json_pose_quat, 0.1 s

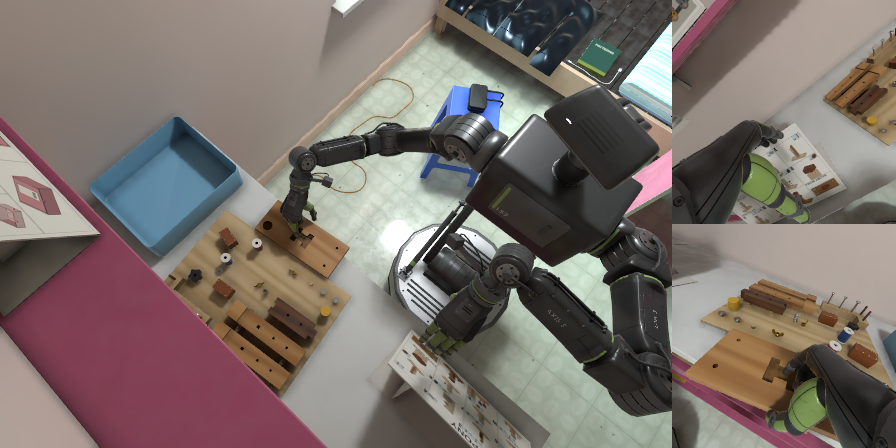R 393 -462 35, -2 36 -93, 99 10 2, 37, tips 15 11 124, 15 82 125, 6 44 74, -10 41 65, -22 40 58. L 427 -4 352, 0 0 -100, -100 0 0, 96, tips 15 12 123, 21 -106 124, 4 -106 125, -13 -107 122, -28 -104 102. Base. Camera 681 -89 1261, -27 -24 -93, -67 74 1
{"right": {"position": [0.393, -0.462, 0.035], "rotation": [0.132, -0.657, -0.731, -0.131], "gripper": 0.037, "thumb": [0.015, 0.011, 0.124], "index": [0.015, 0.082, 0.125], "middle": [0.006, 0.044, 0.074], "ring": [-0.010, 0.041, 0.065], "little": [-0.022, 0.040, 0.058]}, "left": {"position": [0.427, -0.004, 0.352], "rotation": [0.000, 0.707, -0.707, -0.001], "gripper": 0.096, "thumb": [0.015, 0.012, 0.123], "index": [0.021, -0.106, 0.124], "middle": [0.004, -0.106, 0.125], "ring": [-0.013, -0.107, 0.122], "little": [-0.028, -0.104, 0.102]}, "base": [0.000, 0.000, 0.000]}

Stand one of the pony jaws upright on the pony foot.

{"right": {"position": [0.392, -0.462, 0.062], "index": [0.016, 0.082, 0.125], "ring": [-0.010, 0.041, 0.066], "little": [-0.021, 0.040, 0.059]}}
